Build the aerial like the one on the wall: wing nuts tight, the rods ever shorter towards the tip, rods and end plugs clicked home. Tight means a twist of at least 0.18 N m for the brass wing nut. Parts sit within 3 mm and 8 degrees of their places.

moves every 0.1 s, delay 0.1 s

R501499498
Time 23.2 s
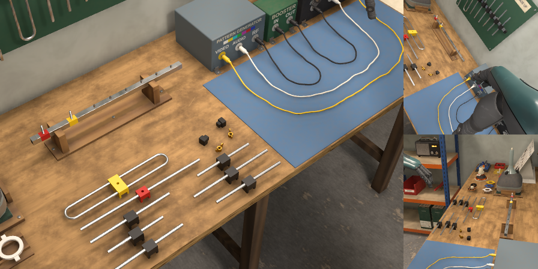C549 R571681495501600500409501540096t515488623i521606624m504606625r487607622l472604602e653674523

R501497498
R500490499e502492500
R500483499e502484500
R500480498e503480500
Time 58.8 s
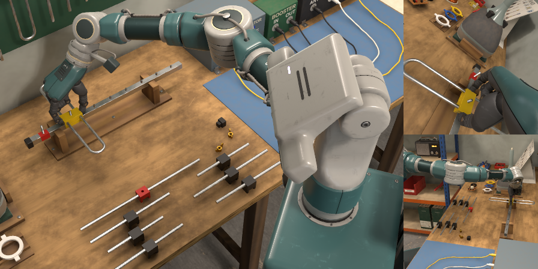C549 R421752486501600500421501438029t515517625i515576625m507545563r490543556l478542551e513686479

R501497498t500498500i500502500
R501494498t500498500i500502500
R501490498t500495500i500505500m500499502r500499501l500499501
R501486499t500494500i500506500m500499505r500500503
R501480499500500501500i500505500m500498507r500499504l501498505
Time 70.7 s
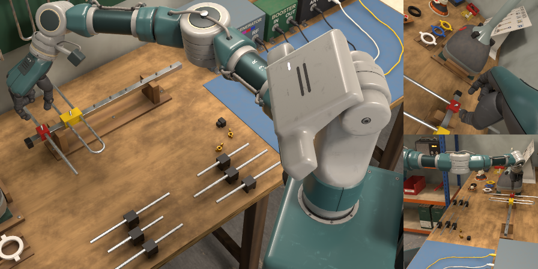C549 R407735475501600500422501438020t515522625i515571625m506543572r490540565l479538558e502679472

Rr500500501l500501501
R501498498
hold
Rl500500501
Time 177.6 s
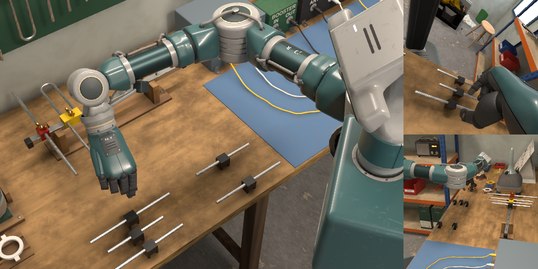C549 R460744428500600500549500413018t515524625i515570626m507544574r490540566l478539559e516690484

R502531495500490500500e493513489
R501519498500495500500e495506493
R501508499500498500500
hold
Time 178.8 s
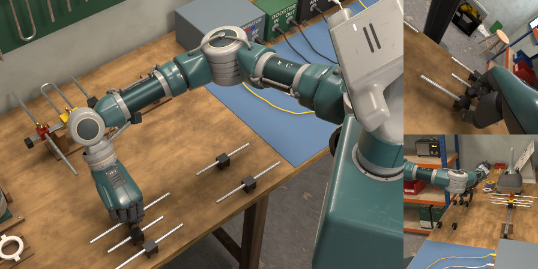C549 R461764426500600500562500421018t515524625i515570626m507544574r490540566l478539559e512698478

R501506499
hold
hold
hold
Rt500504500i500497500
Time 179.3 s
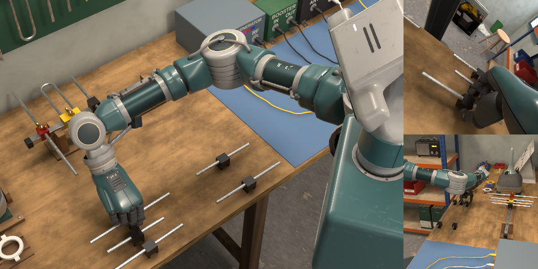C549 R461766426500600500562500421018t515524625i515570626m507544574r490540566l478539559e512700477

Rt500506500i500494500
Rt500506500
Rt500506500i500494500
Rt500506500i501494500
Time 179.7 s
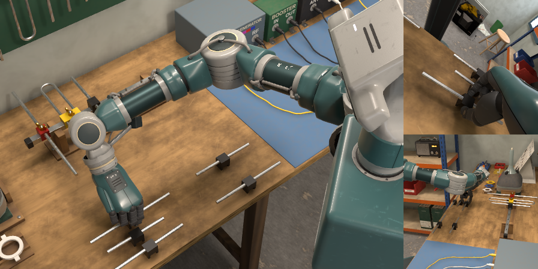C549 R461766426500600500562500421010t515529625i515565626m507544574r490540566l478539559e512700477

Rt500503499i501496499
Rt501508497i502491497m500500498r500500498l500500499
Rt501514495i502486495m500500497r500500497l501500497
R501498499t502515495i502486495
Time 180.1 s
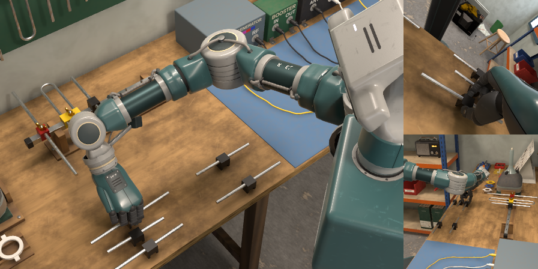C549 R461766426500600500562500421008t515530625i516563625m507544573r490540565l478539559e512700477

R501490499t502515495m500500497r500500497
R500479499m500500497r500500497l501500498
R500464499500502500500t501515496i502486496m500500497l500500498
R500454500500505500500m500500497r500500497l500500498
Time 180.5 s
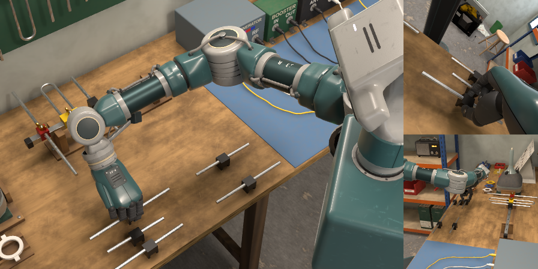C549 R460761426500600500562500421008t515531624i516563625m507544570r490540562l479539556e512698478

R500452503500511500500m500500497r500500497l500500498e508476514
R499455507500516500500
R497463514500519500500i502485495m500500497r500501497l500501498
R495471520500520500500
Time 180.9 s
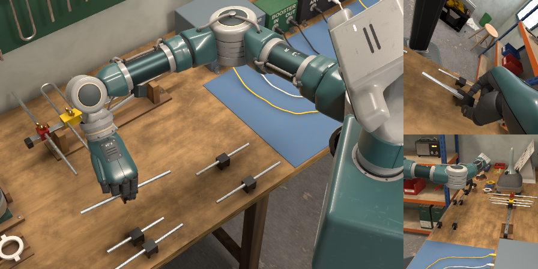C549 R460742428500600500548500412007t515532624i515563626m507544566r491540559l479540553e515690483

R494481527500520500500
R493488532500520500500m500501498r499501499l500501499
R492495536500520500500
R491497539500519500500
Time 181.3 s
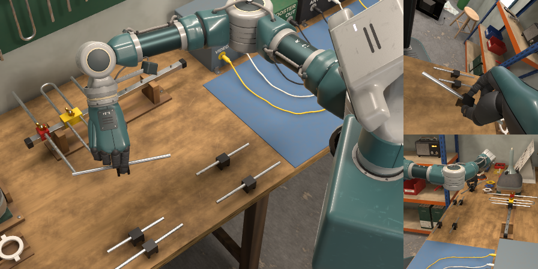C549 R457735440500600500521500402008t515531624i515563625m507545564r490541557l478541552e523686490

R491499540500519500500r500502499l500501499e517497511
R490500540500519500500e514496509
R491500540500519500500e513497508
R491499540500519500500
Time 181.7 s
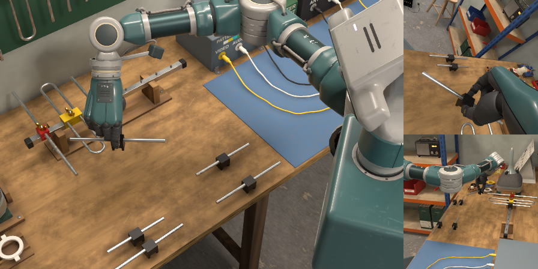C549 R453735456500600499494499400008t515531624i515563625m507545563r490543556l478542551e530685494

R491499540501520501500
R490499540501520501500
R491499540500519500500
R491499540500519500500
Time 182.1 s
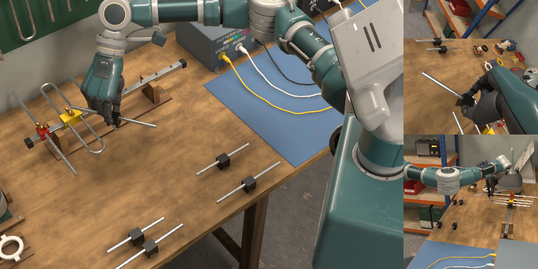C549 R449735473500600500467500406008t515531624i515563625m507545563r490543556l478542551e535685497

R491500540501519500500e503496502
R491499539501520500500
R491498540500520500500
R491500539500519501500
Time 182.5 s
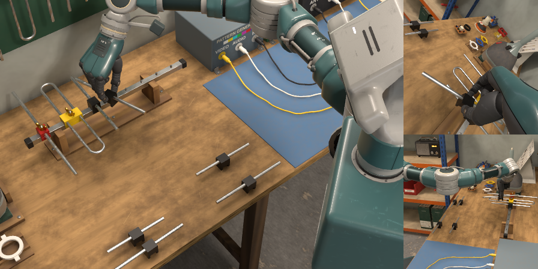C549 R446735490500600500443500418008t515531624i515563625m507545563r490543556l478542551e536684498

R492509533501518501500
R494517524501517500500
R497521513501512500500
R500519505500508500500
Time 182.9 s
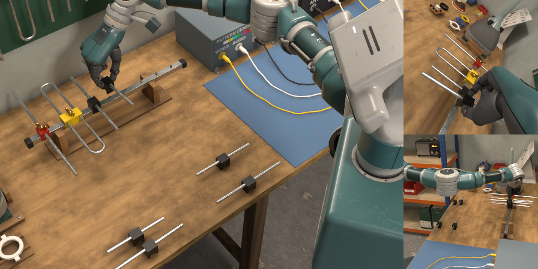C549 R442740503500600500424500435008t515531624i515563625m507545563r490543556l478542551e536686498

R501511499
hold
hold
R501499499
hold
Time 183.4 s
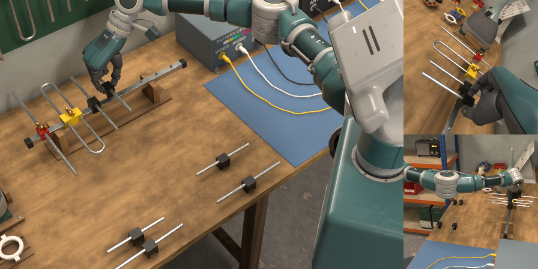C549 R442744503500600500421500438008t515531624i515563625m507545563r490543556l478542551e537688498

R501502499
R502506498500500501500
R502509498500500502500
R502508498
R501506499
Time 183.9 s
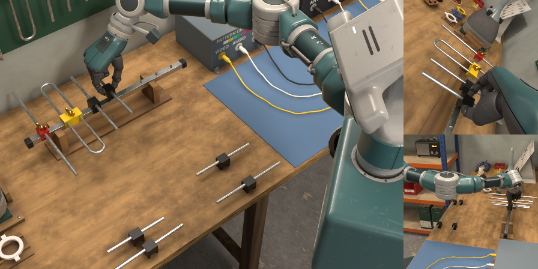C549 R443746503499600500421499438008t515531624i515563625m507545563r490543556l478542551e538689498

R500505498
R500506498
R501505498
R501504499
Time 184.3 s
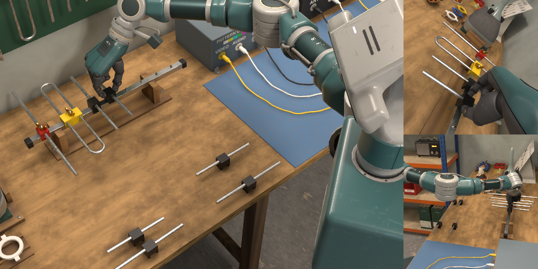C549 R443749503498600500421498438008t515531624i515563625m507545563r490543556l478542551e538690498

hold
hold
Rt501511497i502489497
R500500499t500504499i500496499
R500499499t500499500i500501500
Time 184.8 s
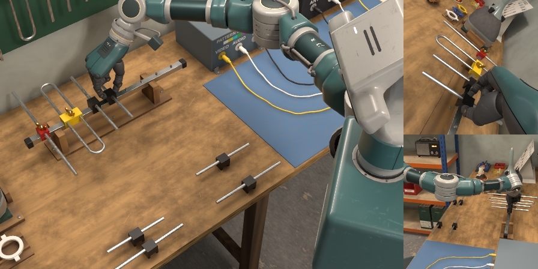C549 R443750503498600499421498438008t516531625i515563625m507545563r490543556l478542551e538691498

Rt500499500i500501500
R501497499t500499500i500502500
R501495499t500498500i500502500
R502489500501500499500t500494500i500506500m500500502r500499501l500499501
R505486502t500493500i500506500m500499505r500499502
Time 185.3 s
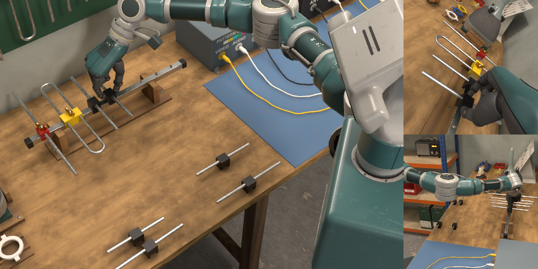C549 R443749503498600500421498438012t516529625i515565626m507545563r490543556l478542551e538691498

R511489508m500498507r500498506l500499504
R515496513m499499507r500499504l501498506
R512504510m499500506r500497504
R506510504r500499505l500500503
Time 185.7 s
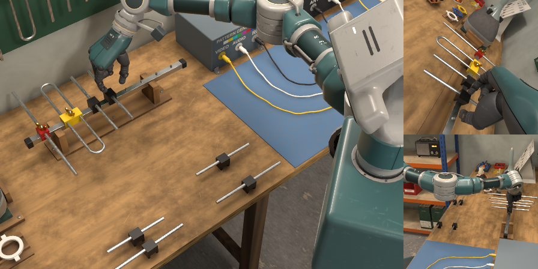C549 R446746507499600500421500438021t515522625i515571626m507543570r490541560l478540555e540689499

R501514499l500500502
R501517499m500500501
R502522499m500500501r500500502
R503524500r500500501l501500501
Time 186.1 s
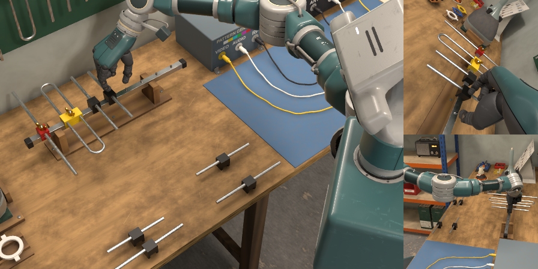C549 R447747508497600499421498438020t515522625i515570625m506544573r490540565l478540558e541690499

R503525500i499504502
R504524501i499505502
R504524501i499506503l500499501
Ri499508503
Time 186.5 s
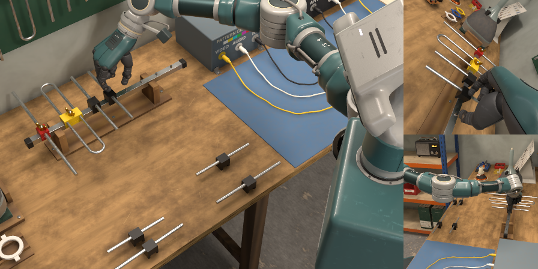C549 R446748507495600498421495439019t515522625i515567624m506543574r490540566l479540559e540692499

hold
R503521501i500510503
R503515501i500511503e495498500
R503507501i500511503
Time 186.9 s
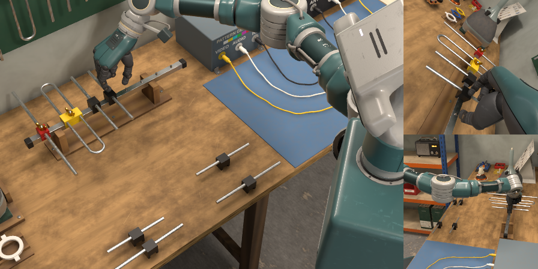C549 R447747507495600498421495439019t515522625i515568624m506543574r490540566l479539560e541692499

R502498500i499511502
R501489498
R500480496
R508476492501496499500i500497499
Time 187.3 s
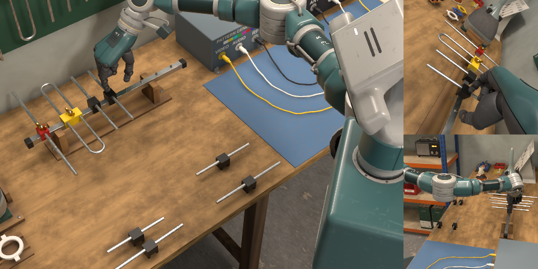C549 R447746509499600499421499438025t515522625i515578627m506544574r490540566l479539560e541689500

R521481485501489499500i500493499
R531490478500483500500
R537496472500481500500i500496499e527498508
R540499470500480500500e527497508
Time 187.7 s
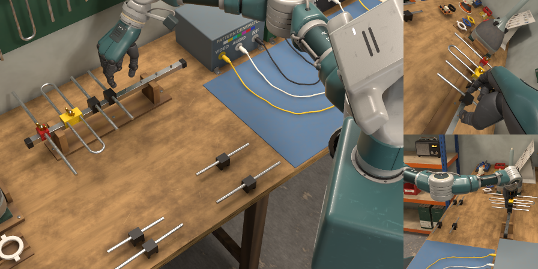C549 R454739503500600500430500429023t516522625i515574626m506544574r490540566l479539560e547686502

R541499469500480500500
R541501470500480499500
R541500470500480499500
R540501470499480499500
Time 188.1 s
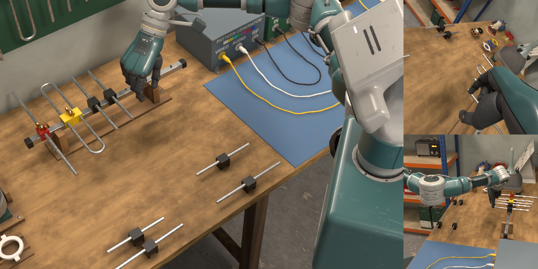C549 R470739492499600501452500412022t516522625i515572625m506544574r490540566l479539560e559685505

R540500469499480500500
R541500469500480499500
R541500470500480499500
R540500470500480499500e517496501
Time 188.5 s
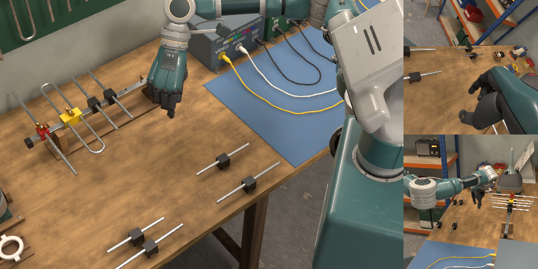C549 R486739479499600501478500402022t516522625i515572625m506544574r490540566l479539560e568685506

R540501470499479500500e518494501
R540500470499480500500
R541500470500480499500
R541500470500480499500
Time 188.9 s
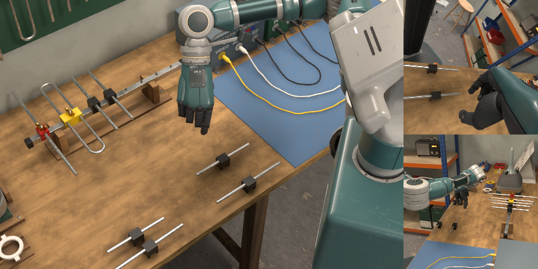C549 R502739468499600500507500400022t516522625i515572625m506544574r490540566l479539560e576683506

R540501470500480500500
R538506472500480499500
R534514474500480499500
R526525480500481499500
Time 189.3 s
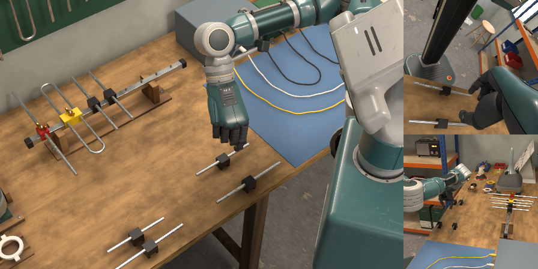C549 R518739456499600500534501406022t516522625i515572625m506544574r490540566l479539560e581683505

R518536486500482500500
R510538492500486500500
R505531496500491500500
R501519498500495500500
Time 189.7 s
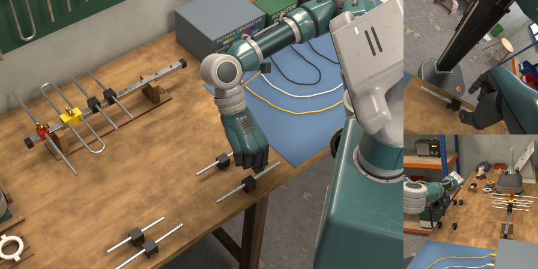C549 R526752450500600500556500417022t516522625i515572625m506544574r490540566l479539560e577687505

R501508499
hold
hold
hold
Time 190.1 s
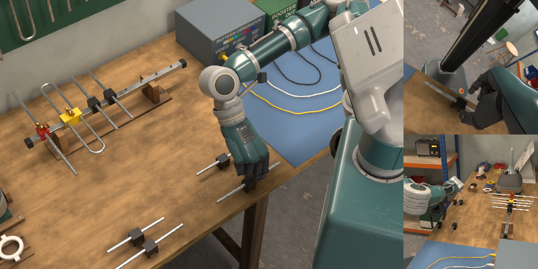C549 R526757450500600500560500420022t516522625i515572625m506544574r490540566l479539560e575688505

hold
hold
hold
R500500499
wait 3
R500505497
R500512496
R500517497
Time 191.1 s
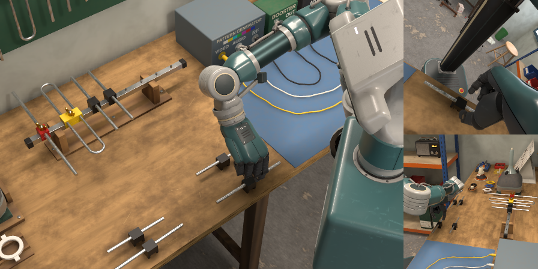C549 R526758449500600500560500420022t516522625i515572625m506544574r490540566l479539560e575689505

R500517498
R501515498
R501512499
R501507499
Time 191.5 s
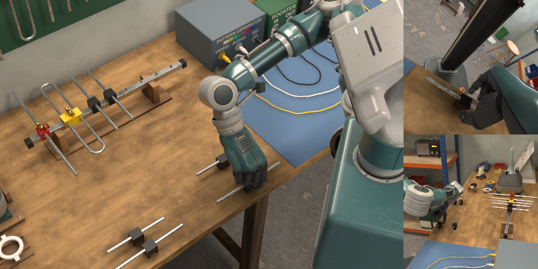C549 R526764449500600500560500420022t516522625i515572625m506544574r490540566l479539560e573691505

R500502499
hold
hold
Rt500505500i500495500
hold
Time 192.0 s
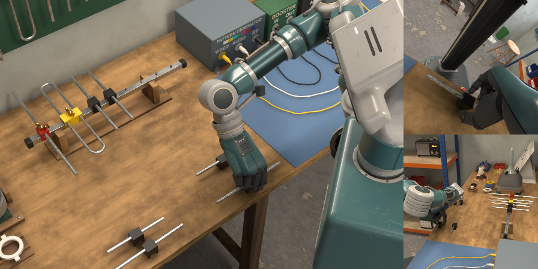C549 R526766449500600500560500420022t516522625i515572625m506544574r490540566l479539560e573692505

Rt500505500i500495500
Rt500505500i500495500
Rt499505500i500495500
Rt499505500i500495500
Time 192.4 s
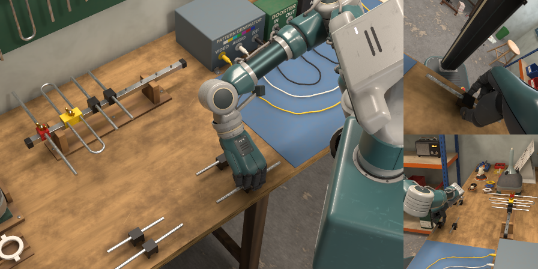C549 R526766449500600500560500420012t516528625i515566626m506544574r490540566l479539560e573692505

Rt499505500i500495500
Rt500504499i500496499
Rt501509497i501491497m500500498r500501498l500501498
Rt502514495i502486495m500500497r500500497l501500497
